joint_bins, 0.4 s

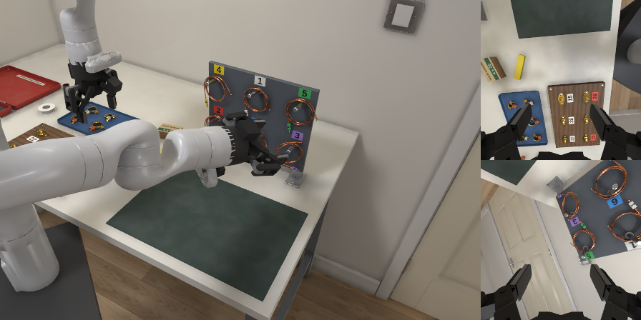R joints 95 52 56 88 62 17 43, 574 206 242, 93 20 -32, -7 93 36, 85. L joints -5 7 46 113 -5 63 -66, 285 561 187, 0 0 -100, -87 -50 1, 85. Camera 205 -308 687, 39 68 -62, 88 -47 5

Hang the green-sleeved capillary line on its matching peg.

done
